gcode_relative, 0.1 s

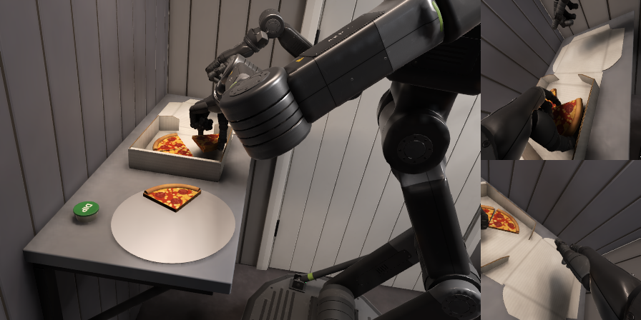R 456 -211 922, 0 0 -100, 98 18 0, 0, tips 65 96 80, 23 80 105, 5 84 111, -13 78 106, -32 69 91. L 418 33 855, 1 -1 -100, -84 54 -1, 46, tips 15 -4 124, 15 -88 125, 6 -43 69, -10 -42 61, -22 -40 55. Base. Camera 161 826 1248, 19 -86 -47, -96 -27 12

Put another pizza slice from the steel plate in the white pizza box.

T2 G91 G1 X0.2 Y-0.2 Z-10.3 A0.0 B0.0 C0.0 S31.5
